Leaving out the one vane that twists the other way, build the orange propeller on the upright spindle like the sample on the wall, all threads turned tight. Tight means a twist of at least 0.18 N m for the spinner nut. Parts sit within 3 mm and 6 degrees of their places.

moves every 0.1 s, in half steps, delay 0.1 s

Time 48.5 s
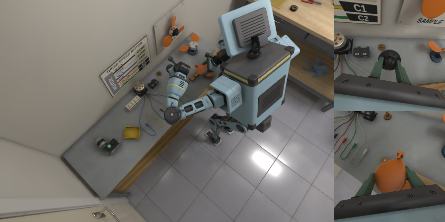C567 R554827473439579501502500600076e625762536 L497811464465577553583500555032e498783361

R510498624e598496550
R510500624502500501500e590498538
R510500620e587496532
R512504616e576498522
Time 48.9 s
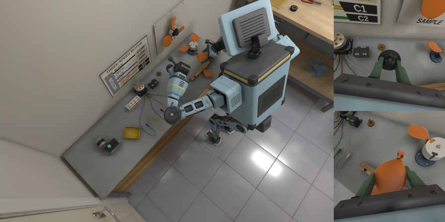C567 R556825499439579501501500600076e646760547 L497811464465577554583500555032e498783361

R509510597e559506517
R504516571e533510509
R503526541e514510504
R500508518e508500502
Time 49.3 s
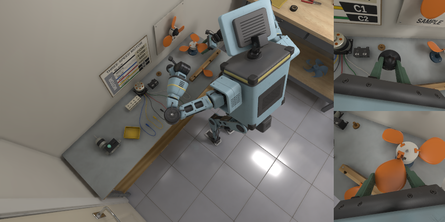C567 R558828520439579501501500600076e659761551 L497811464465577553583500555032e498783361

Re502504501
hold
hold
R498502495503496504500
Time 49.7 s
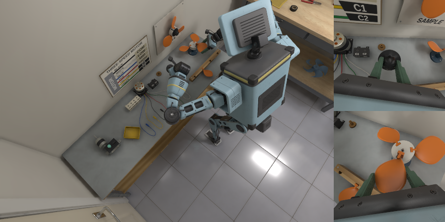C567 R558829523439579502502499600076e660762551 L497812464465577553583500555032e498783361

R497508492503494504500
R500510496
R500508500502500501500
hold
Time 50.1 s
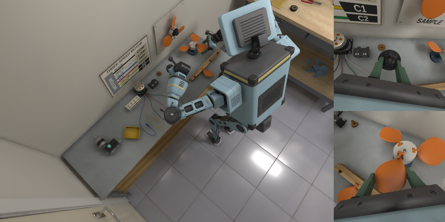C567 R558830522437578501499498600076e659763551 L497811464465577553583500555032e498783361

hold
hold
hold
R500502500501500503500
R500506500
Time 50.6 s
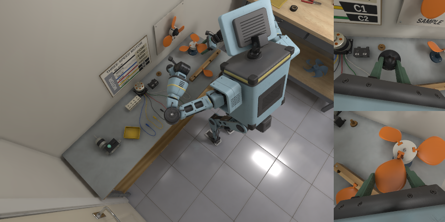C567 R558830522437578502499497600076e659764551 L497811464465577553583500555032e498783361

R500510500
R500508500
hold
hold
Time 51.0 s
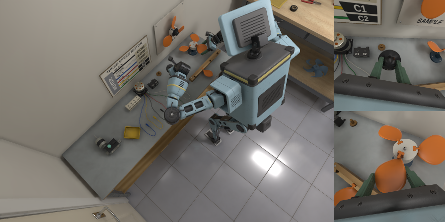C567 R558832522436577502499497600076e660765552 L497811464465577553583500555032e498783361

hold
R500502500
R500504500
R500512500
R500520500
R500522500
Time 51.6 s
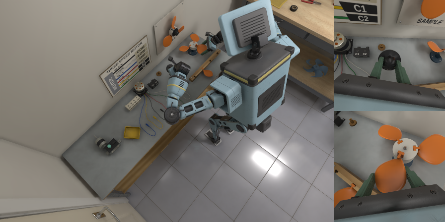C567 R558833522436577502499497600076e659766552 L497811464465577553583500555032e498783361

R500518500e494506499
R500510500
hold
hold
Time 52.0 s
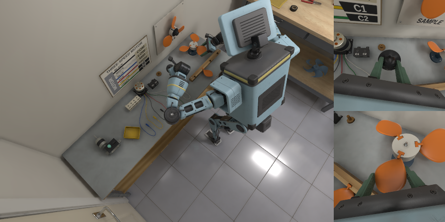C567 R558837522436577502499497600076e659768552 L497811464465577553583500555032e498783361

R499500497500502500500
R499500497500504500500
R499500497500504500500
hold
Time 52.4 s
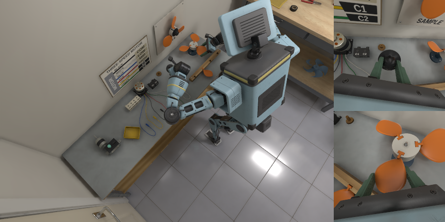C567 R557837522436577504501497600076e658769552 L497811464465577553583500555032e498783361

hold
hold
R500500500500500500512
hold
hold
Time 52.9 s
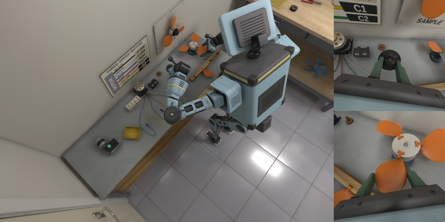C567 R557837522436577504502497600088e658769552 L497811464465577553583500555032e498783361

hold
R504484500 L510500511496502498500
R513454500 L529504532492506494500
R525438516499492502500 L550506554486510491500
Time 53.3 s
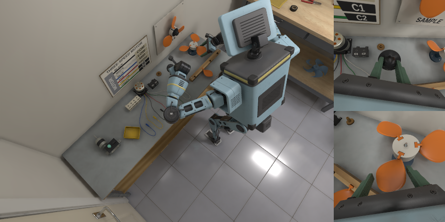C567 R558835521436577504502497600088e658768552 L499811465466578552584500554032e497784362

R542442546498482504500e577454501 L567508574481514489500
R547456564495476506500e587458499 L571506575478516490500
R542472566494474508500e576478498 L561504564482514491500
R536486559496476509500e568518501 L549506550486510493500
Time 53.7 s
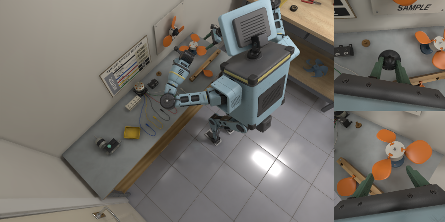C567 R567823532434575494489499599088e673759552 L512813480478587544589500545032e493789387

R532488555498478510500e565550504 L546504548486510493500
R534494554497478507500e554564503 L559508563482514491500
R532494550495478506500e539554501 L569508579478516490500
R520496532e522530499 L570508586476516491500e534478624
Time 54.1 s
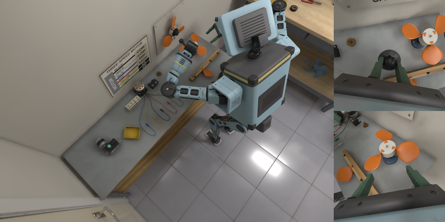C567 R574821544432570481473500596088e687767552 L524815493487593534593500536032e494790408

L564508585476516491500e539462614
R499498497502498501500 L551510584477516492500e548468604
L543518582478516494500
L533516584480516495500
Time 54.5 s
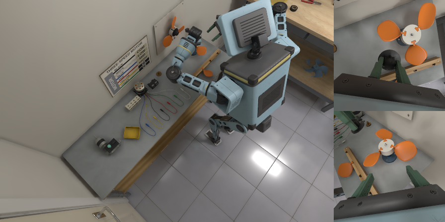C567 R576821546432569478469500595088e690771552 L537817511496599517597500525032e503785434

L525520583480514495500
L521518578482512496500
L518520570486510498500
L512520554
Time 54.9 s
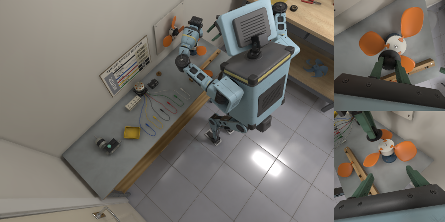C567 R576821546432569478469500595088e689771552 L543822530500600500599500514032e522781457

L506520538500502500500
L501514521
hold
hold
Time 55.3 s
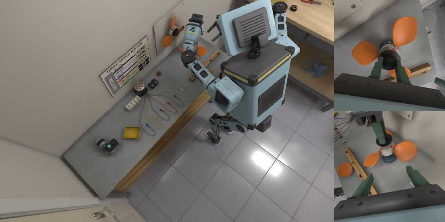C567 R576821546431569478469500595088e689771552 L544824535500600500599500513032e528781461

hold
hold
L500514500
L501526503
L501522503
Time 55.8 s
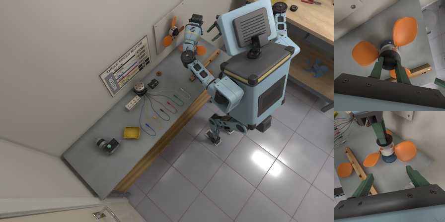C567 R576821546431569478469500595088e689771552 L544825535500600500599500513032e527781461

L500512500
L501508498
L500506500
L500506500
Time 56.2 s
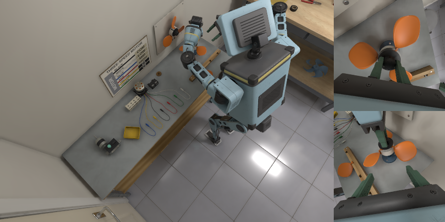C567 R576821546431569478469500595088e689771552 L544829536500600500599500513032e527783461

L500508500
hold
hold
L499502502500546500500
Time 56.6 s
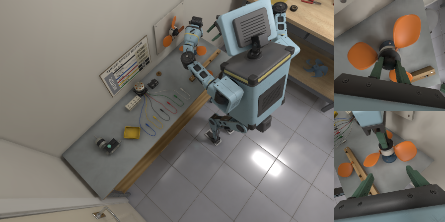C567 R576821546431569478469500595088e689771552 L545830535500600500599500513032e527784461

L499502502500592500500
L499502502500608500500
L500502500500610500500
L500502500500610500500
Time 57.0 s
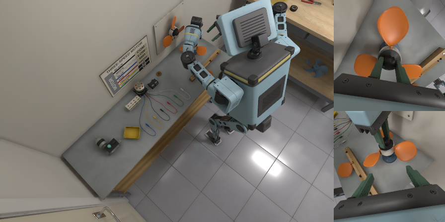C567 R576821546431569478469500595088e689771552 L544830535500600500592500461032e527783461

L500502500500610500500
L500502500500610500500
L500502500500612500500
L500502500502612501500
